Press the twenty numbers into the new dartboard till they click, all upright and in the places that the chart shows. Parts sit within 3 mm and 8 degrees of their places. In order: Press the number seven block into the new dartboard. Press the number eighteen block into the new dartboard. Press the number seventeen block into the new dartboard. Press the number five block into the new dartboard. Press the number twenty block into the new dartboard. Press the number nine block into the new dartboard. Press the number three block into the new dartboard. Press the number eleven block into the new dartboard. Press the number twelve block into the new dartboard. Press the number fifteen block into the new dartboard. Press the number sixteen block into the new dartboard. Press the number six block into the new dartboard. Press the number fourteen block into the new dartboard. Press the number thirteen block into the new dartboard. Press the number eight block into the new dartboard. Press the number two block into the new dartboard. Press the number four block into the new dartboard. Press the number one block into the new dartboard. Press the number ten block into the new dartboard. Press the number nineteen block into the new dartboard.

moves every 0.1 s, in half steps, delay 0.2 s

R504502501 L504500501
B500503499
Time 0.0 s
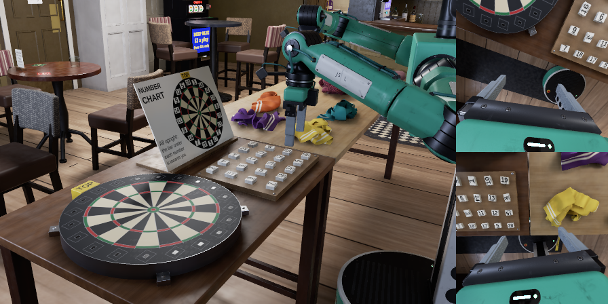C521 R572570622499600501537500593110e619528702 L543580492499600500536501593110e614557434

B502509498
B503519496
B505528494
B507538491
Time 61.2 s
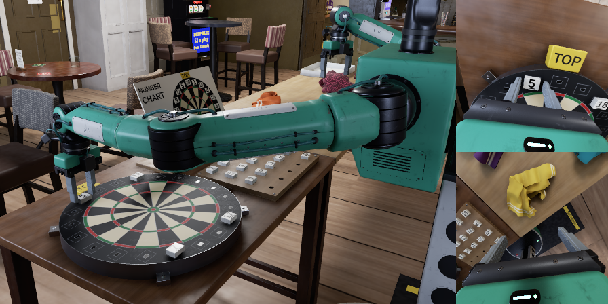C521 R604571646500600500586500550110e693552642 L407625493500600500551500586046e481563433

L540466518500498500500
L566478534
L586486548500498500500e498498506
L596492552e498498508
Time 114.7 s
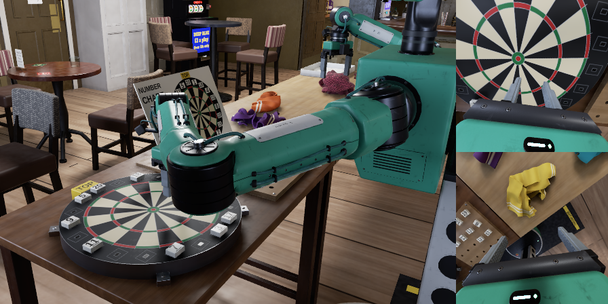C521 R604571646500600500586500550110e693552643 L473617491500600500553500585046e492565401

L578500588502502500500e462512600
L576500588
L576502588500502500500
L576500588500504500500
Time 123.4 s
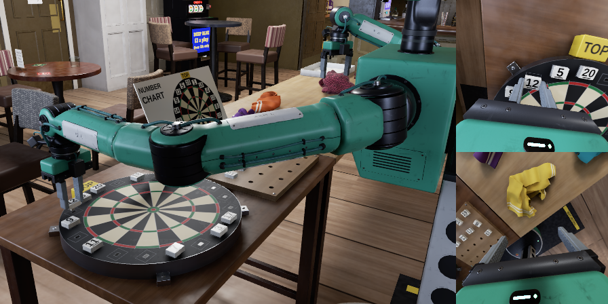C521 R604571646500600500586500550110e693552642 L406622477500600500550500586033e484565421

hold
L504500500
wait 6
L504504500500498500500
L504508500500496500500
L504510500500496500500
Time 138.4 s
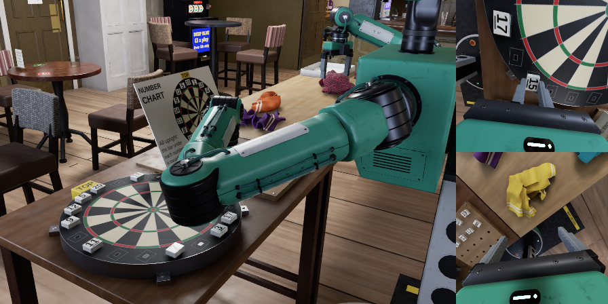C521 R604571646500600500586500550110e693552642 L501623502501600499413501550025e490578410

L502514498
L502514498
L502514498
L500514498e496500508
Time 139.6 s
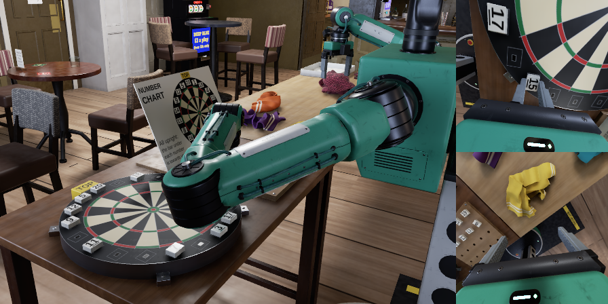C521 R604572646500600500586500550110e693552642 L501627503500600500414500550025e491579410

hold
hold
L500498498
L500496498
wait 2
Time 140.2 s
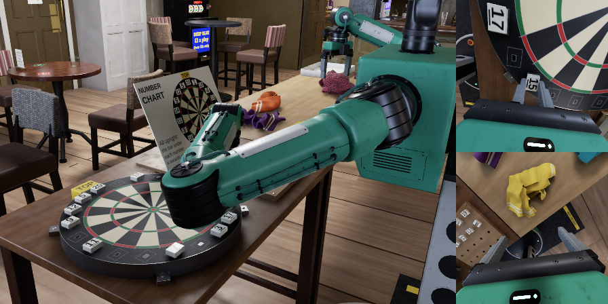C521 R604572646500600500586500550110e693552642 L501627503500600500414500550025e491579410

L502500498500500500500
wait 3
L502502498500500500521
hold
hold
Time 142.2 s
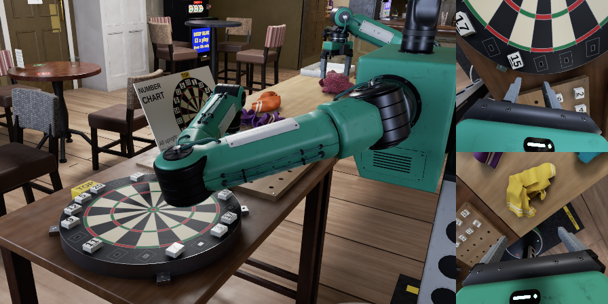C521 R604572646500600500586500550110e693552642 L503617521500600499462501593046e484577432

L508502562502564500500
L508504562500564500500
L508508558500562500500
L508512552502562500500
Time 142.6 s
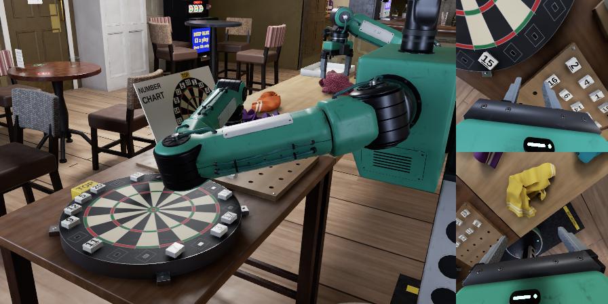C521 R604572646500600500586500550110e694552642 L504618535500600499507501600046e482576446

L506514540502558500500
L504518530502546500500
L502522518502532500500
L502526508
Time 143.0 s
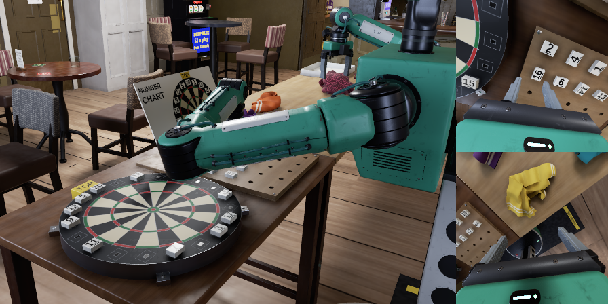C521 R604572646500600500586500550110e694552642 L505620544500600499543500590046e483576455

L502524500500504500500
L502516498
hold
L502502498
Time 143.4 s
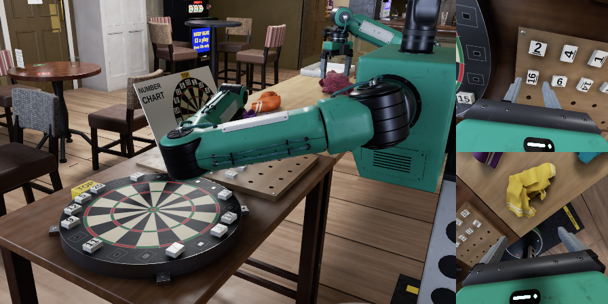C521 R604572646500600500586500550110e694552642 L505625546501600500552500585046e483578456

L502502496
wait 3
L502516498
L502530498502500502500e502508502
L502532498e504512504
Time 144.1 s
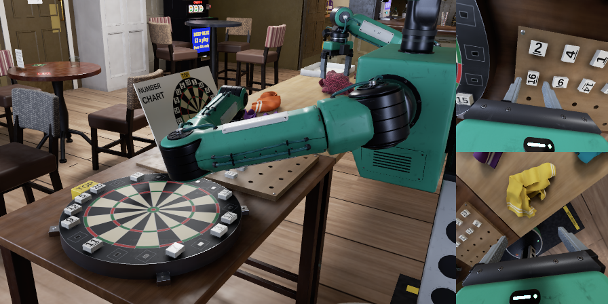C521 R604572646500600500586500550110e694552642 L505625546500600500552500585046e483579456

L502524498e504512504
L502518498
L502512496
hold
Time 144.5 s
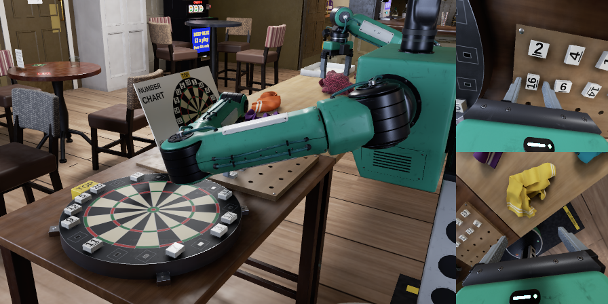C521 R604572646500600500586500550110e694552642 L505631546500600500552500585046e484581455

hold
L502500498500500500460
L502500498500500500460
L500500498500500500464
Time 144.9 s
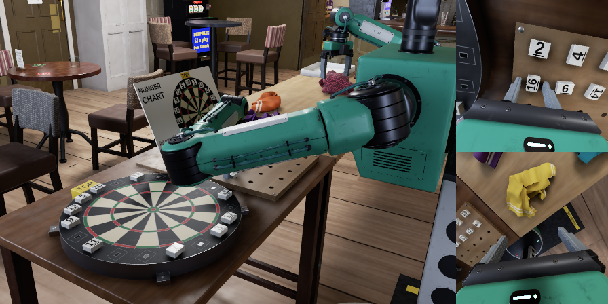C521 R604572646500600500586500550110e694552642 L505632545500600500552500585036e484581455

hold
L502496498
L502474498
L500450494500502500500
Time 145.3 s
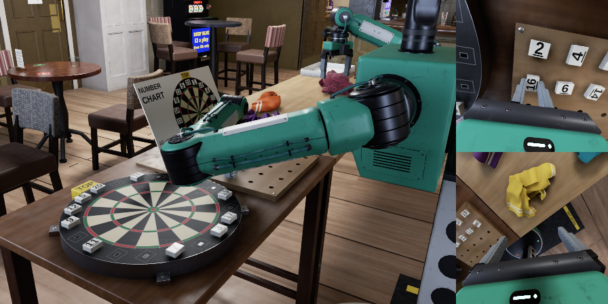C521 R604572646500600500586500550110e694552642 L505632546500600500552500585025e484581455

L492438476500508500500
L484442452500516500500
L472456426500526500500
L464472408500534500500
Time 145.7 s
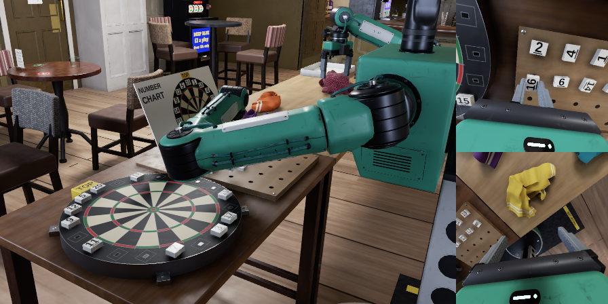C521 R604572646500600500586501550110e694552642 L503620541500600500557500582025e482575451

L462486398500538500500
L462494396498540500500
L460500398498538500500e516482402
L460502398498538500500
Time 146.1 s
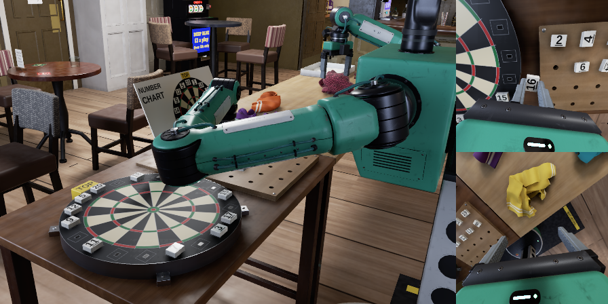C521 R604571646500600500586500550110e694552642 L497616524500600501574500567025e483572429

L460502396500538500500
L460502396500540500500
L460502396498540500500
L460502396498538500500
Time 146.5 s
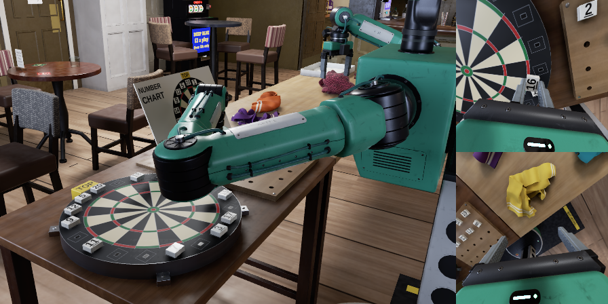C521 R604572646500600500586501550110e694552642 L488616503500600501590500544025e490567406

L460502398500538500500
L460502396500540500500
L462502398500540502500
L462500398500538502500
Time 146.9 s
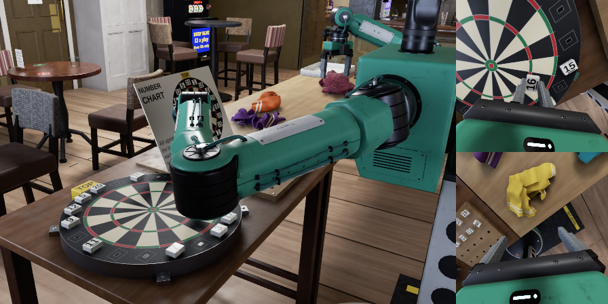C521 R604571646500600500586500550110e694552642 L480616482500600501598500518025e501563387

L460502398498538500500
L460502398498538500500
L460502398498540500500
L462502400500540500500
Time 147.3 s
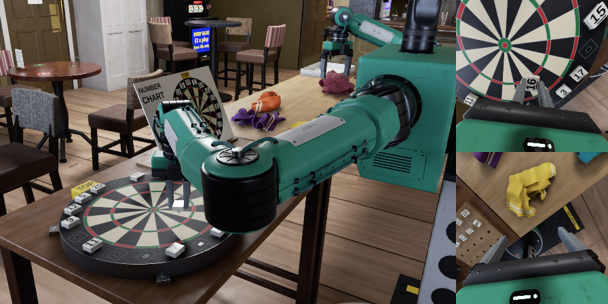C521 R604571646500600500586500550110e693552642 L470616458500600500599500486025e513559373

L464506406500540500500
L468510416500538502500
L476516434500532502500
L484520454500522500500
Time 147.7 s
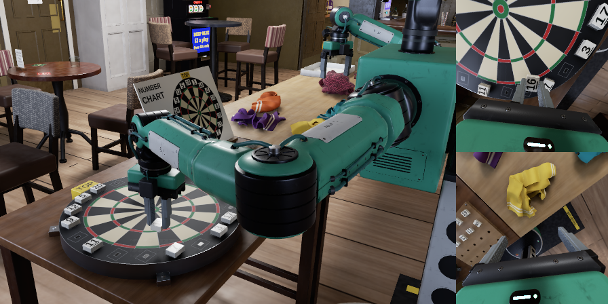C521 R604571646500600500586500550110e693552642 L464617441500600500593500462025e523555366

L492522476500512500500
L498522492
L502514500
L504506500
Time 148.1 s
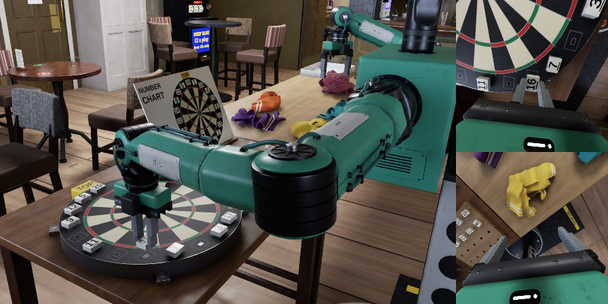C521 R604571646500600500586500550110e693552642 L460621432500600501587500450025e525554364

hold
hold
hold
hold
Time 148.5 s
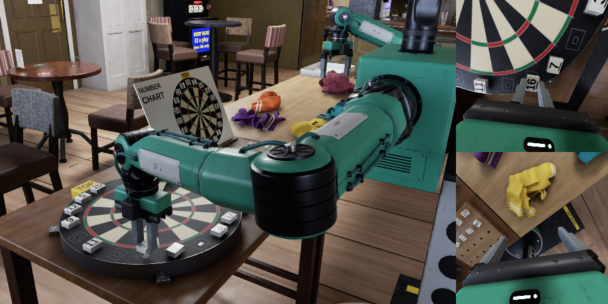C521 R604571646500600500586500550110e693552642 L460622433500600500587500450025e525554364

hold
L500502498
L498508500500502500500
L498512500500504500500
L500514500
L502512498
L502512498
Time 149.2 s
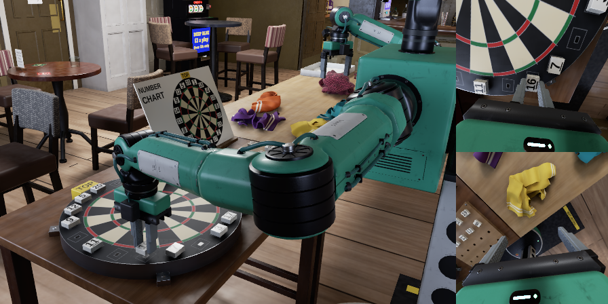C521 R604571646500600500586500550110e693552642 L460623433500600500586500449025e525554365

L502512498
L502514500
L502514500
L502512500
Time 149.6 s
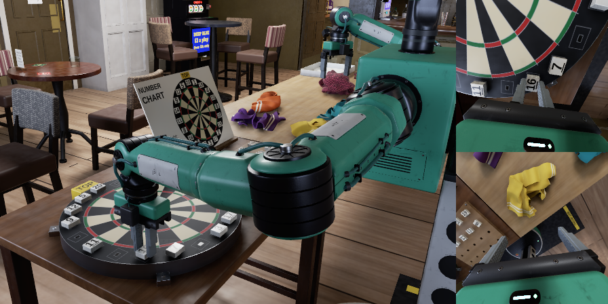C521 R604571646500600500586500550110e693552642 L460626433500600500586500448025e524554365

L502518500
L502522500500500500500
L502528498
L502502500
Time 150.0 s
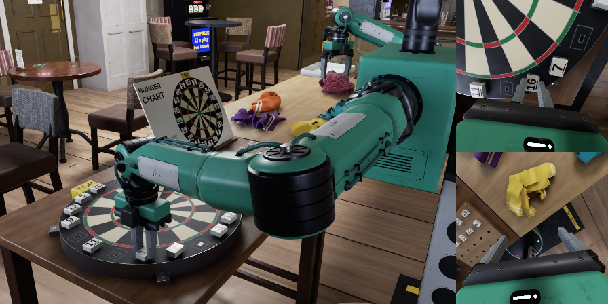C521 R604571646500600500586501550110e693552642 L460626433500600500586501449025e524555365

hold
hold
R504500498
hold
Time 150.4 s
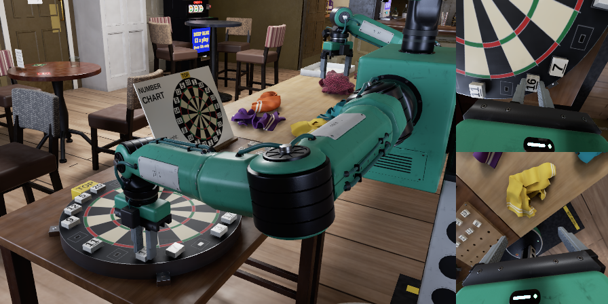C521 R604571646500600500586500550110e693552642 L460626433500600500586501449025e524555365

hold
L502498500
L502496500
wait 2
L504500500
hold
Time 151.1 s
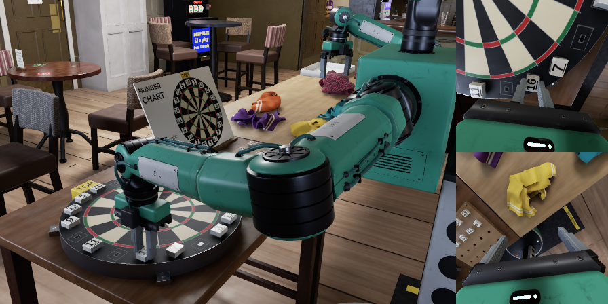C521 R604571646500600500586500550110e693552642 L460626433499600500586501449025e525554365

L504500500500500500500
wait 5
L502500500500500500521
hold
hold
hold
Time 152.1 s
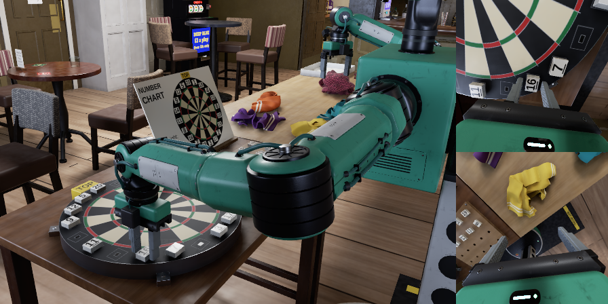C521 R604571646500600500586500550110e693552642 L460626433499600500586501449046e524554365

L502496498
L502476498
L504458504
L514458526500492500500
L526472552500482500500
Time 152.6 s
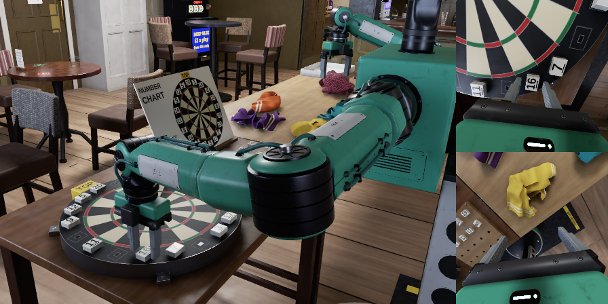C521 R604571646500600500586500550110e693552642 L460623433499600500586501449046e525554364

L536484578500472500500
L542492594500466500500
L546496600500462500500
L548500602500462500500
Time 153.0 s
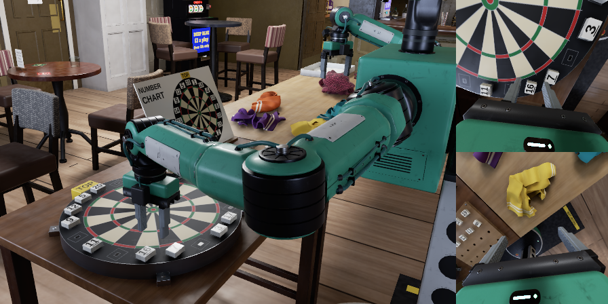C521 R604571646500600500586500550110e693552642 L465617445499600500592501462046e519557369

L546500600500462500500
L546500600502462500500e430534576
L546500600502460500500e430534586
L546500600500460500500e430530592
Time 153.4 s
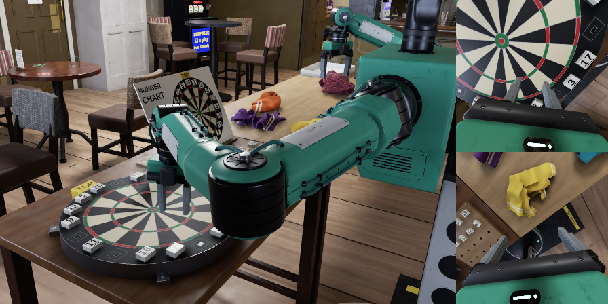C521 R604572646500600500586500550110e693552642 L475617469499600500600501492046e507563380

L546502600500462498500e434536598
L546502602502462498500e438532606
L546502600502462500500e446536608
L546500600500462500500e450532614
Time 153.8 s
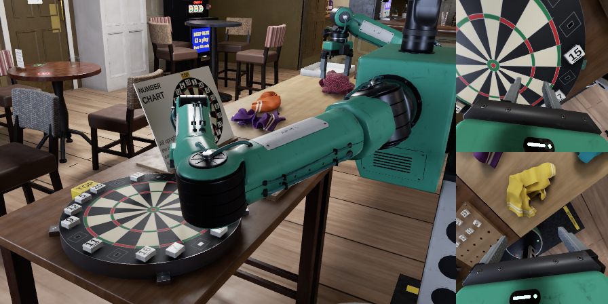C521 R604572646500600500586500550110e693552642 L483617488500600500599500516046e495569397

L548500600500460500500e456530618
L546500600502460500500e464526620
L546500600502462500500e472526620
L546500600502462500500e478520622
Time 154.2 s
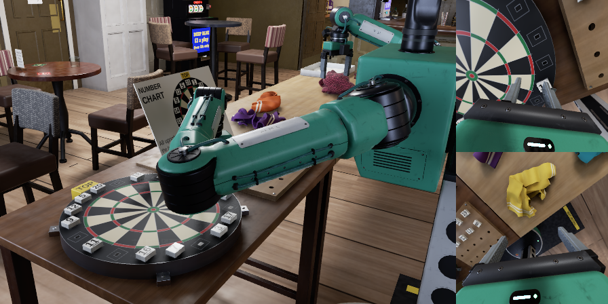C521 R604572646500600500586500550110e694552642 L494617512500600499589500546046e486574420

L546500600502462500500e486520622
L546500600500462500500
L546502600500462500500
L546502598502460500500e506508616
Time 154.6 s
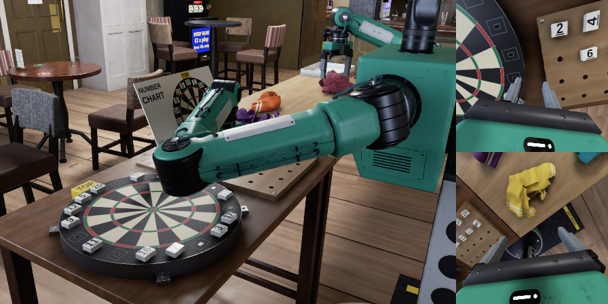C521 R604572646500600500586500550110e694552642 L502617531500600500575500566046e483578444

L544506596502462500500e506486606
L540510590502464500500e510486596
L534520572502470500500e516502580
L524526550502478500500
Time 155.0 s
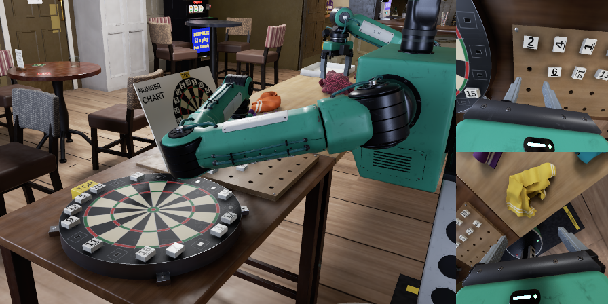C521 R604572646500600500586500550110e694552642 L510618552500600499554501584046e484576466

L512528524502488500500
L504526504
L502518496
L502510496
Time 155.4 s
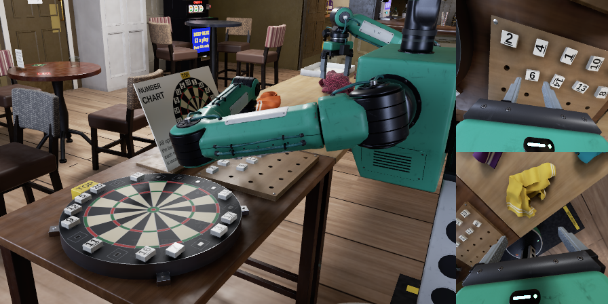C521 R604572646500600500586500550110e693552642 L514623561500600500542500591046e486579473

hold
hold
hold
hold
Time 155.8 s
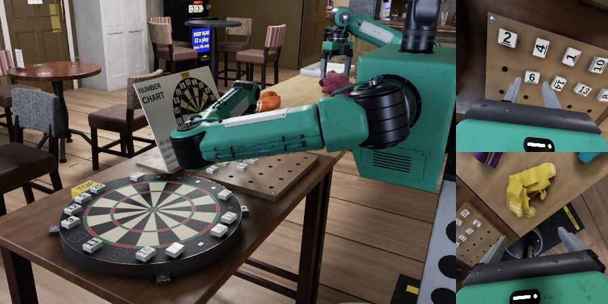C521 R604572646500600500586500550110e694552642 L514624561500600500542500591046e486580473

hold
L500518498
L498534498
L500536498
L500526498
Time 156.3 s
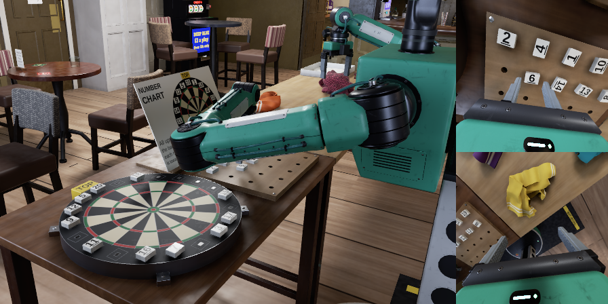C521 R604572646500600500586500550110e694552642 L514628561500600500543500591046e487581473

L502518496
L502510496
L502504498
L500502498
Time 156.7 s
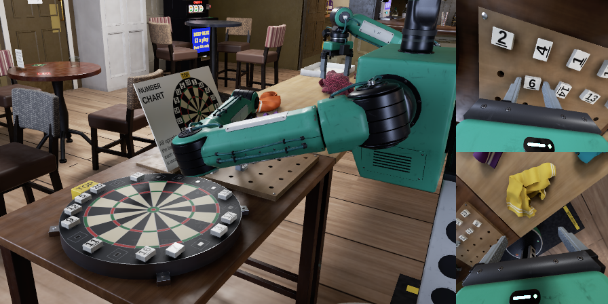C521 R604572646500600500586500550110e693552642 L514632561500600500543500590046e487583472

L500502498500500500460
L500500498500500500460
L502500498500500500466
hold
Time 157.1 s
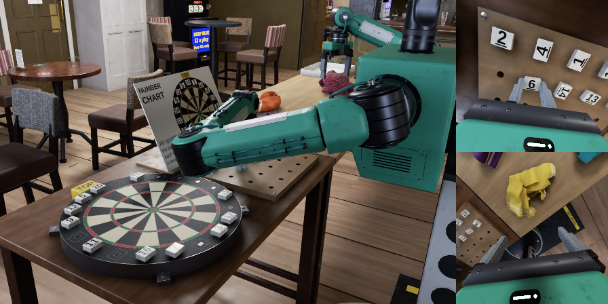C521 R604572646500600500586500550110e693552642 L514632561500600500543500591033e487583472

L502486496
L502460496
L492442490
L480440476500502500500
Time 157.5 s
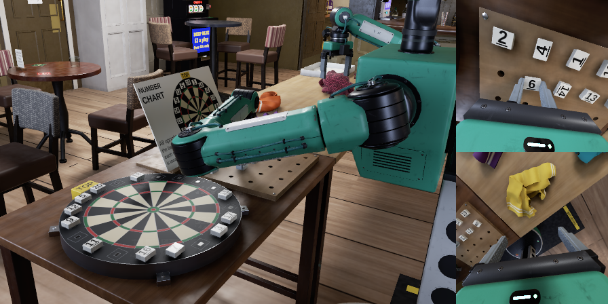C521 R604572646500600500586500550110e694552642 L514628561500600500542500591033e487582472

L462450456500504500500
L446462438500504500500e482474440
L434476426500504500500e484480426
L430488422500504500500e488486420
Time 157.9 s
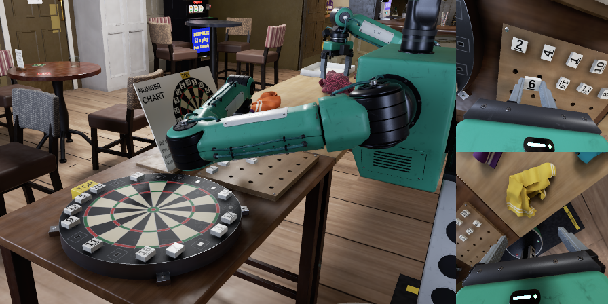C521 R604572646500600500586501550110e693552642 L507618553500600500544500590033e484576464

L430498422500504500500
L430500424500504500500
L434506428500506500500
L442510434498506500500
